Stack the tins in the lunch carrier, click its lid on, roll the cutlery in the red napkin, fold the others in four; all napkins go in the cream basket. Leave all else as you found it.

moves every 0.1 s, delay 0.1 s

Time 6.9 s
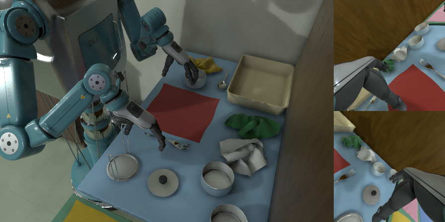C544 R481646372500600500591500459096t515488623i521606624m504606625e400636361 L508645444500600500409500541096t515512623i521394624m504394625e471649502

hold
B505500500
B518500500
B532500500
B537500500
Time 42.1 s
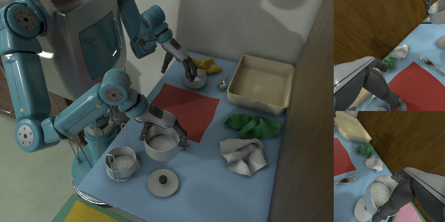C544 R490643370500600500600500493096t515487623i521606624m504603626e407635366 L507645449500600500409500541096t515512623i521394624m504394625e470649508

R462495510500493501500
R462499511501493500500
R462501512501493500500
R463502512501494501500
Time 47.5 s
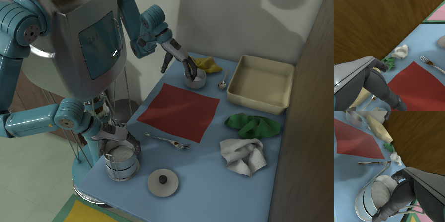C544 R459672380502600498599498510096t515487623i521604624m504603625e364640383 L507645449500600500409500541096t515512623i521394624m504394625e470649508

R500504500
R500503500
R500503500
R500505500
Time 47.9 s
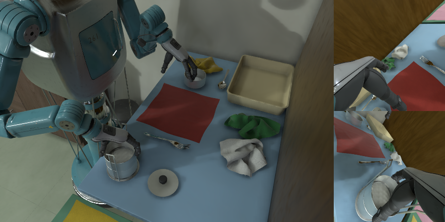C544 R459674380502600498599498510096t514487623i521604624m504603625e364640383 L507645449500600500409500541096t515512623i521394624m504394625e470649508

R500500500
hold
hold
R500500500
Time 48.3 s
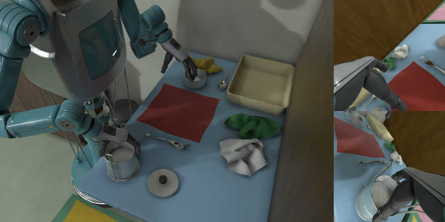C544 R459674380502600498599499510096t514487623i521604624m504603625e364640383 L507645449500600500409500541096t515512623i521394624m504394625e470649508

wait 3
R500501500t501513503i500494502m500493501
Rt500504501i500498500m500498500
Rt500499500i500501500m500501500
Rt500498499m500501500
Rt500498499i500502500m500502500
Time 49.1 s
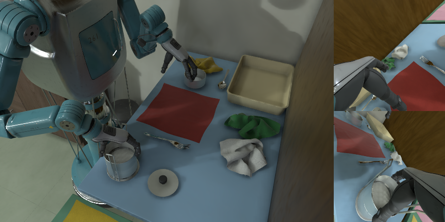C544 R459674380502600498599498510096t514486622i521604623m504603625e364640383 L507645449500600500409500541096t515512623i521394624m504394625e470649508

Rt500498498i500502500m500503500
Rt500494497i500506499m500507498
Rt500491495i500511494m500511494
Rt500490494i500510493m500511493
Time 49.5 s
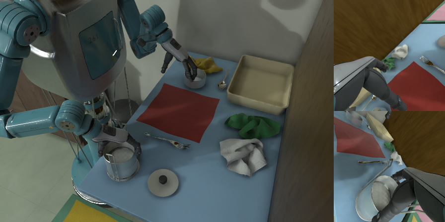C544 R459674380502600498599498510096t515483620i521609623m504607625e364640383 L507645449500600500409500541096t515512623i521394624m504394625e470649508

Rt498495497i500507495m500508495
Rt500499499i500503497
Rt501501500
hold
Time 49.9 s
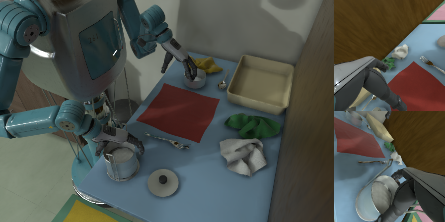C544 R459674380502600498599498510096t515476616i521618617m504618618e364640383 L507645449500600500409500541096t515512623i521394624m504394625e470649508

hold
Lt500501500i500498500
Lt500507497i500492496m500495498
Lt498514492i500483490m500489493
Lt500519488i500480487m500480487
Lt502518487i500481485m500481486
Lt500512490
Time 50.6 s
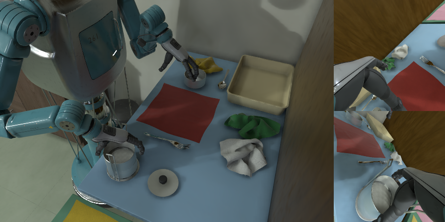C544 R459674380502600498599498510096t515476616i521618617m504618618e364640383 L507645449500600500409500541096t514528614i521378616m504379616e470649508

Lt501506494m500494494
Lt499502497
Lt499500499
R500499500 L501501502t500500499
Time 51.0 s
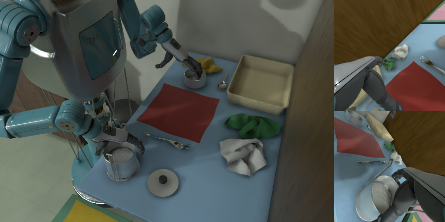C544 R459674380502600498599498510096t515476616i521618617m504618618e364640383 L507645449500600500409500541096t515536607i521371607m504370609e470649508

R500496500 L503501505
R500492500501500501500 L505503511500501500500t501500501m500500501
R500487500 L508505518500502500500
R500483500501500501500 L511507523500503500500t500499501i500501501e505503527
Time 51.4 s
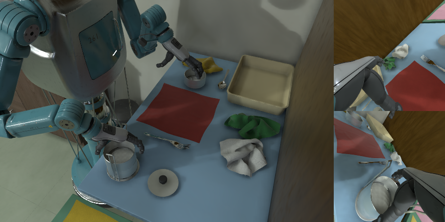C544 R459671380501600499599499510096t515476616i521618617m504618618e365640382 L509646453500600500409500542096t515536607i521370607m504370608e470650512

R501481500 L512508525500503500500t500496503i500504503m500502501e513500536
R502480500t500501501i500499501m500499501 L512509526500503500500t500498501i500501501e518497543
R504479499501501501500i500499500m500499500 L513509527500503500500t500496503i500503501m500503501e515495546
R506477499501502501500t500502501i500497501 L513510528500504500500t500500499i500501500m500501500e506495542
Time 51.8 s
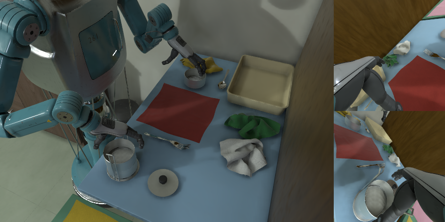C544 R459663380500600500600500510096t515476616i521618618m504618619e369639377 L514650463500600500411500546096t516534609i521373609m504371610e476649529

R508475498500503500500t500504502i500495502m500498501 L513511529500505500500t500497502i500503502m500502501
R511477497500503500500t500501501i500498502 L513512530500505500500t500501499i500498499m500499500
R515481495500504500500t500503501i500499500m500499500 L514512530500504500500t500495504i500502502m500502501
R521488492500505500500t500506502i500497501m500498500 L514513528500504500500t500501500i500500501m500501502
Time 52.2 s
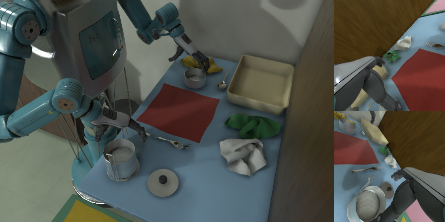C544 R462654379500600500600500506096t515479618i521614619m504616619e375638373 L519654475500600500414500552096t516532610i521374610m504373610e475648541

R528496487500507500500t500503502i500495503m500496503 L513515527500504500500t500498502i500502502m500501501
R533502484500508500500t500506504i500491505m500490506 L512516526500504500500t500491505i500507504m500504502
R535505483500509500500t500507504i500491505m500490505 L512516526500504500500t500499501i500501500m500501500
R535507483500509500500t500509504i500489504m500488503 L512516526500504500500t500495503i500504502m500502501
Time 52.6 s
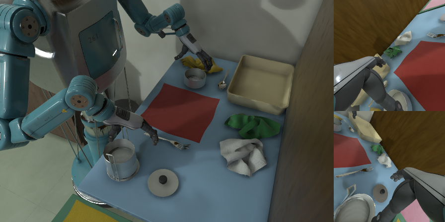C544 R473652374500600500600500497096t515483620i521610622m504612622e387639370 L524660486500600500418500557096t516529612i521376612m504374612e471645555

R534508483500508500500t500510503i500491502m500490501e531504504 L512515525500503500500t500505498i500498500m500500501
R529511486499507499500t500509502i500493501m500494501 L510514521500503500500t499500500i500501500
R522516490499506499500t500507501i500496500m500494501 L507514516t500489506i500508504m500504502
R513522494500504499500t500504500i500496500m500495500 L504513510500502499500t500501500i500499500m500499500
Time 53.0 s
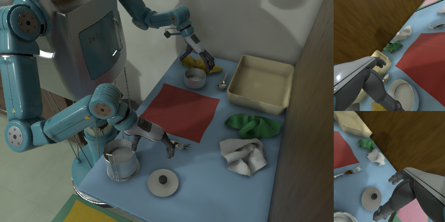C544 R488655367499600500599501485089t515494625i521597626m504599625e400640371 L529667497500600500421500561096t516528613i521378613m504376613e467641565

R507526497500503500500t500503500 L502512506t500494504i500504503m500502501
R504528498500503500500t500504500i500497500m500496500 L502511504t500507496i500495498m500499501
R504529499i500497500m500495500 L502511503
R504528499499502499500t500508500i500497500m500495500 L501510503
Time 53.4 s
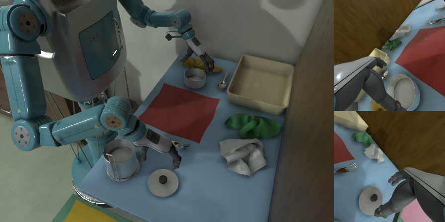C544 R492666365499600501598501479079t515499625i521593626m504594625e401642374 L531672500501600500422500563096t515523617i521381615m504377614e465641567

R504527499499503500500t500503500i500497500m500495500 L501510503500501500500
R503523499t500502500i500497500m500495500 L501509502
R502516499500501500500t500502500i500497500m500496500 L501506502
R501509499i501497500 L500503501
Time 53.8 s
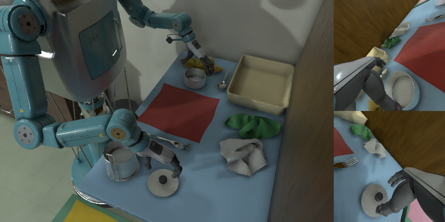C544 R494677365499600500597501476069t515505625i521590626m504588625e401645378 L531676501500600500423501563096t515529613i521378613m504377615e463641568

Ri501497500 L500501500
Rt500502500i500497500
Rt500502500
Rm500498500
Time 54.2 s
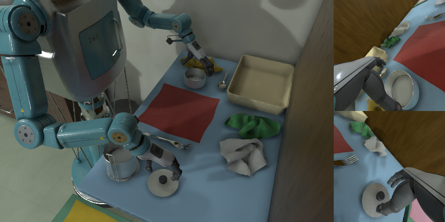C544 R494679364500600500597500476063t515507625i521585626m504585625e400645379 L531677501501600500423501563096t515529613i521378613m504377615e463641568

Rt500508500i500495500m500496500
R500502500t500502500i500499500m500499500 L500501500t500501499i500501500m500501500
R500505500t500503500i500497500m500499500 L500504500t500497502i500504502m500503501
R500510500t500499500i500500499 L500509500t500498501i501500500m500501500
R500514500t500502500i500498500m500498500 L499512501t500495503i500504502m500503501
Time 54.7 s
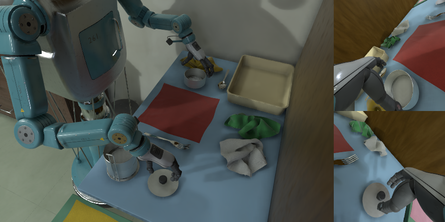C544 R494681364500600500597500476057t515511625i521582626m504583625e400645379 L531678501501600500423501563096t515528613i521380614m504378615e463641568

R500517500500501499500t500507499i500495499m500496499 L499514501500500501500t500501499i500500501m500501501
R501517500t500499499i500499500m500499500 L499514500t500499501i500501500
R500515499t500504499i500496500m500497500 L500513500t500492504i500505502m500503501
R500511499t500498500i500501500m500500501 L500510500t500499501i500501501m500501501
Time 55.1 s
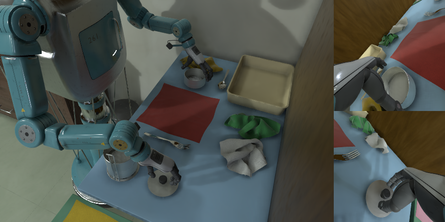C544 R494688364501600500597500475051t515514624i521579625m504581625e399646381 L531684501500600500423500563096t515527614i521381615m504380616e461642567

R500507500i500501500 L500506501t500499500i500501501m500501501
Rm500501500 Lt500489505i500508504m500506503
R500501500 Lt500499500i500499500m500500501
L500500500t500504498m500498500
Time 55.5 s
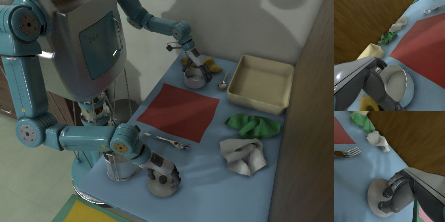C544 R494690364501600500597499475052t515514624i521580625m504580626e399647381 L531686502500600500423500563096t515517619i521387618m504384618e460642567

hold
Rt500505500i500495500m500495500 Lt500500501i500503502m500504503
hold
Rt500505500m500495500 Li500505503m500506503
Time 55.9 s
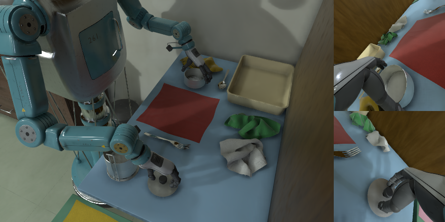C544 R494690364501600500597500475048t515515624i521578625m504578625e399647381 L531686502500600500423500563096t515523617i521383617m504383619e460642567

Rt500504500i500496500m500495500 Lt500496502i500504503m500505503
Rt500504500i500496500m500495500 Lm500505503
Rt500504500i500496500m500495500 Li500504503m500504503
Rt500504500i500496500m500495500 Lt500498501i500505503m500505503
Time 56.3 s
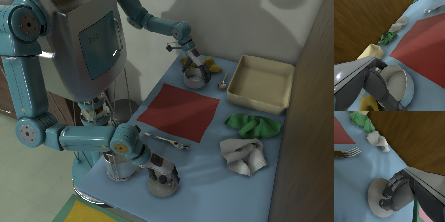C544 R494690364501600500597500475036t515521624i521572625m504571625e399647381 L531686502500600500423500563096t515518619i521388621m504390623e460642567

Rt500504500i500496500m500495500 Lt500498501i500506503m500505502
Rt500504500i500496500m500495500 Lt500496503i500507503m500506501
Rt500504500i500496500m500495500 Lt500496502m500506500
Rt500504500i500496500m500495500 Lt500496502i500499500m500505500
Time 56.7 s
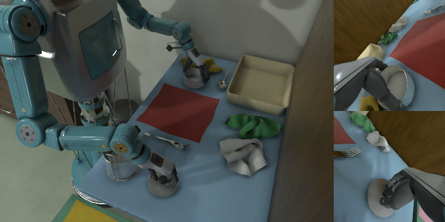C544 R494690364501600500597499475027t516525624i521568625m504566625e399647381 L531686502500600500423500563096t515517621i521394624m504395625e460642567

Rt500504500i500496500m500495500 Lt500500499i500499500m500505500
Rt500505500i500496500m500494500 Lm500505500
Rt499500500i500498500m500500499 Lt500496501i500502501m500501500
Rt500507498i500497499m500498498 Lt500489504i500506502m500502500
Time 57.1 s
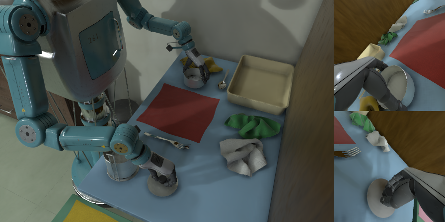C544 R494690364500600500597500475020t516527625i521564625m504561626e399647381 L531686502500600500423500563096t515517620i521393624m504400625e460642567

Rt501514496i500493498m500497498 Lt500482505i500511503m500504500
Rt502519494i500490497m500494498 Lt500478505i499513503m500506500
Rt501517495 Lm500506501
Ri499488496m500493498 L500501500i499511503
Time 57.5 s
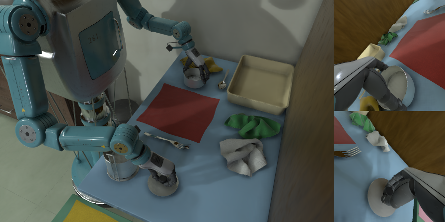C544 R494690364501600500597500475016t516531624i521564625m504561625e399647381 L531686502500600500423500563096t515515622i521395624m504401625e461642567

Rt500510498i499492498m500496499
Rt501510497
Rt501511497
hold
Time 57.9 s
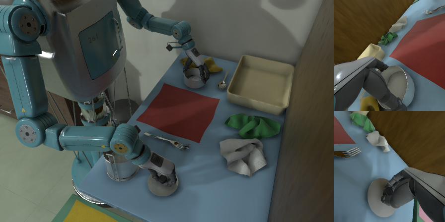C544 R494690364501600500597499475016t516530624i521563625m504560625e399647381 L531686502500600500423500563096t515515622i521395625m504400626e461642567

L500502500501500500500
R500498500 L500501500
R500495500 L500498500
R501492500 L499495500
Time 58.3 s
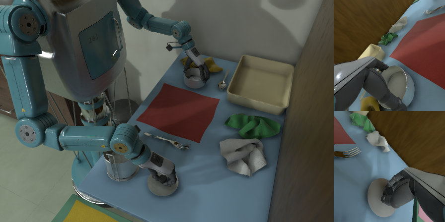C544 R494690364501600500597499475016t516530624i521563625m504560625e399647381 L531685501500600500423500563096t515514622i521396625m504400626e461642567

R502487500500499500500 L499488497
R502482499 L499481494t500481504m501508500
R502477498500500501500t501513496i500491497 L498476491
R503473498t501515496i500490497m500496499 L497473489
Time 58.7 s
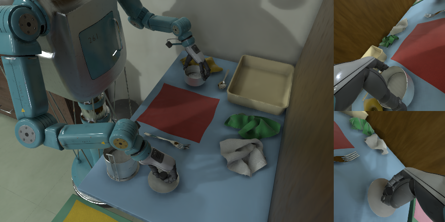C544 R495682364500600500597500476016t516530624i521563625m504560625e401645379 L530678499500600500423500563096t515514622i522396625m504399626e463642566

R504472499t501517494i499489496 L496472486
R505472499m500495498 L495473483500501500500
R507474498 L493476477500502500500
R508477498t501516495 L492479472500503500500
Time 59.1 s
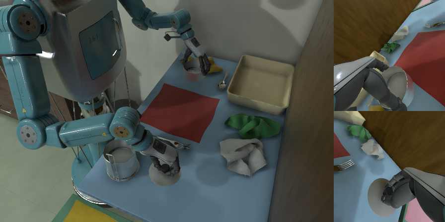C544 R497670363500600500597500475016t516530624i520563625m504559625e405643376 L528667492500600501423500564096t515514622i522397625m504400626e469643562

R509480498 L490483466500504500500
R510481499 L488485462500504500500
R511482499 L487486461500505500500
R511482499 L488486461499505500500
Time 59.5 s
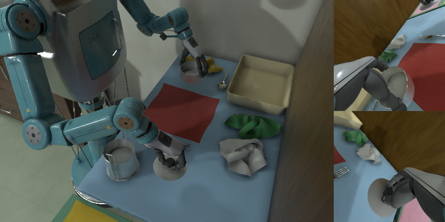C544 R501663363500600500597500475016t516530624i520563625m503559625e409641374 L524661478500600501427500568096t515514622i522397625m504400626e474645553

R511482498 L488486461499505501500
R510482498 L487486461500505501500
R510483498 L488487463500504500500
R509484499 L490488467500504500500
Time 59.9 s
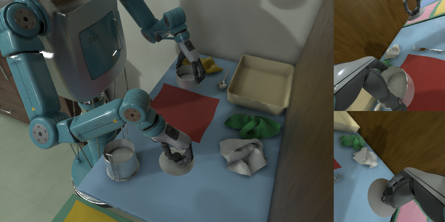C544 R505656362500600500597500475016t516530624i520563625m503559625e416638373 L519655462500600501432499573096t515514622i522397625m504400626e481646538

R507487499 L492490474499503500500
R504492500 L494494483499502500500
R502496500 L496497491
L499498497
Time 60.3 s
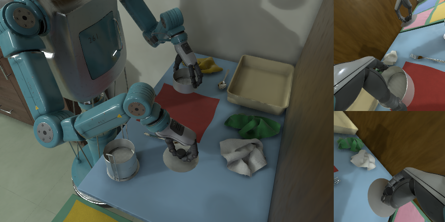C544 R508651362500600500597500475016t516530624i520563625m503559625e420635372 L516651452500600500435500576096t515514622i522397625m504400626e484645527

hold
hold
Rt500517495m501496499
B500500496
B500500484
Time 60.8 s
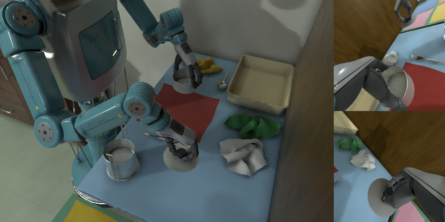C544 R508651362500600500597500475016t516530624i520563625m504559625e420635372 L515651451500600500435500576096t515514622i522397625m504400626e484645526

B500500467
B500500452
B500500441
B500500436
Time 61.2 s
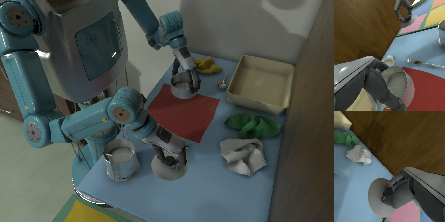C544 R497651353500600500594500467016t515530624i520563625m504560625e411635371 L513651442500600500442500581096t515514622i522397625m504400626e488645519

B500500436
Li498509502m502508500 B500500441
B500500451
B500500465
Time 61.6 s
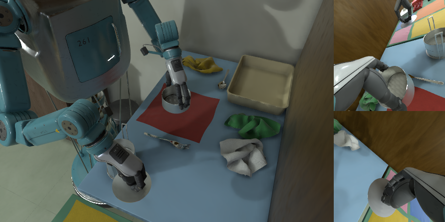C544 R471651338500600500586500449016t515530624i520563625m504560625e391635373 L504651422500600500459500591096t515514622i522397625m504400626e495645503

B500500482
hold
hold
hold
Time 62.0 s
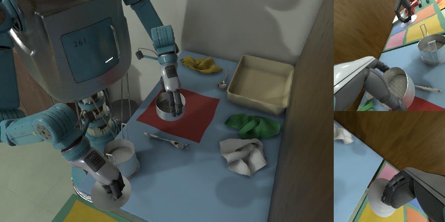C544 R462651334500600500583500444016t515530624i520563625m504560625e384635374 L500651416500600500465500594096t515514622i521399626m505400626e496645497

hold
hold
L497498497500499500500
L492496494500498500500i499505501m500508500
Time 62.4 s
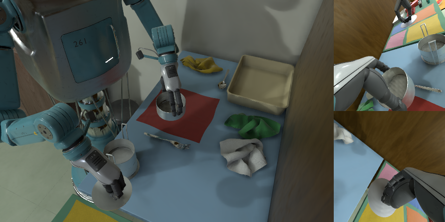C544 R462651335500600500583500444016t515530624i520563625m504560625e384635374 L500651416500600500465500594096t515514622i521399626m505400626e496645498

L485493488500497500500e497497483
L478490482500496500500e504491477
L473487477500494500500e510484471
L470486475500493500500e511479466
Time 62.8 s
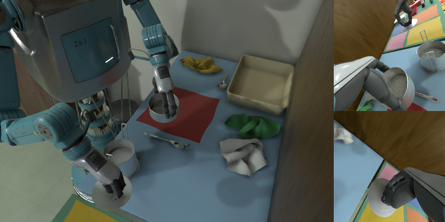C544 R462651335500600500583500444016t515530624i520563625m504560625e384635374 L491647409500600500458500591096t515513622i521399626m504400626e497641488

L468486474500493500500e507478463
L468487474500494500500e502478462
L469489474500494500500e499477464
L471492474500495500500e496476466
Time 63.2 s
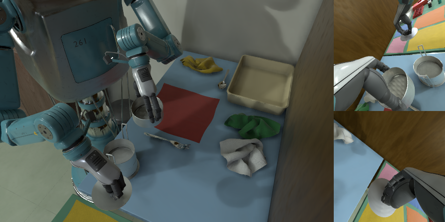C544 R462651334500600500583500444016t515530624i520563625m504560625e384635374 L479642399500600500451500587096t515513622i521399626m504400626e499634475

L472496473499495501500e494477469
L472499473499496501500e493477471
L473501474500497500500e492476473
L475501476500497500500e490476475
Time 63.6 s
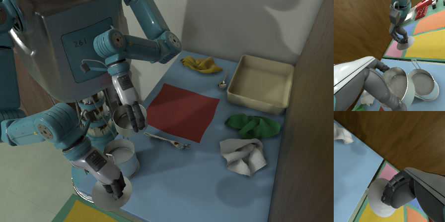C544 R462651334500600500583500444016t515530624i520563625m504560625e384635374 L467641387500600500445500583096t515513622i521399626m504400626e496624461

L479501480499497501500e491479480
L484502485e493483485
L491502490e496488491
L495501495500500500500e499492495
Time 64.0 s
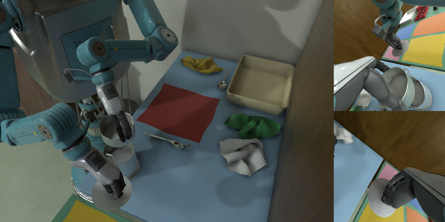C544 R462651334500600500583500444016t515530624i520563625m504560625e384635374 L459642379500600500442500581096t515513622i521399626m504400626e492614452

hold
hold
L500500500
hold
L500500500499500500500
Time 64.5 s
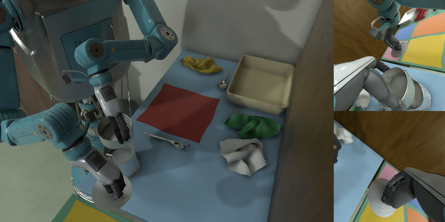C544 R462651335500600500583500444016t515530624i520563625m504560625e384635374 L458642379500600500442500581096t515513622i521399626m504400626e492613451

L500500500496500500500
L499501501494500500500e507500504
L499503501493500500500
L499504501494500499500e508499504
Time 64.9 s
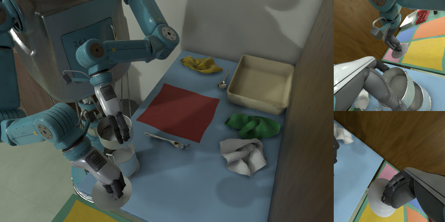C544 R462651334500600500583500444016t515530624i520563625m504560625e384635374 L458643379500600494442505581096t515513622i521399626m504400626e494613452

L498506501496500500500e506499503
L499505500498500500500i500504501m500509501e504498502
L500505500499500500500e502499501
L500506501e502499501
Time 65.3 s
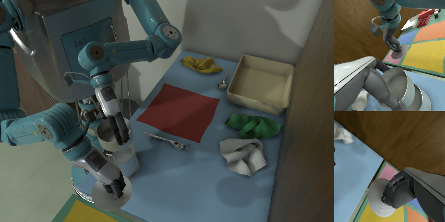C544 R462651334500600500583500444016t515530624i520563625m504560625e384635374 L458646379501599488442510581096t515513622i521399626m504400626e496613454

L500506500e502499500
L500505500e502499500
L500505500e502499500
L500505500e501498500
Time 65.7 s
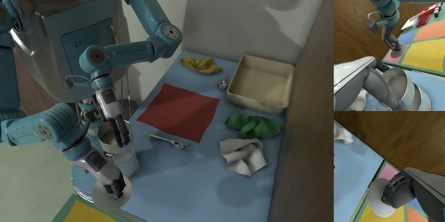C544 R462651334500600500583500444016t515530624i520563625m504560625e384635374 L458648379501599488442510581096t515513623i521399626m504399626e497613454

L500506500
L500506500
L500506500
L500505500
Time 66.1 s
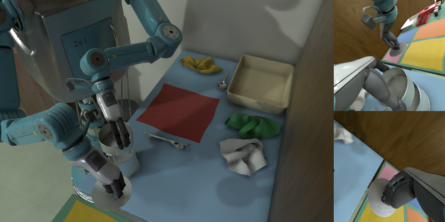C544 R462651334500600500583500444016t515530624i520563625m504560625e384635374 L458651379501599488442510581096t515513623i521399626m504399626e497613454

L500505500
L500505500
L500505501
L500506501
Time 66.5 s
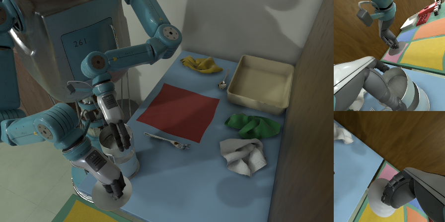C544 R462651334500600500583500444016t515530624i520563625m504560625e384635374 L458653379501599488442510581096t515513623i521399626m504399626e497614455

L500506500
L500506500
L500505500t499482503m501510500
L500505500
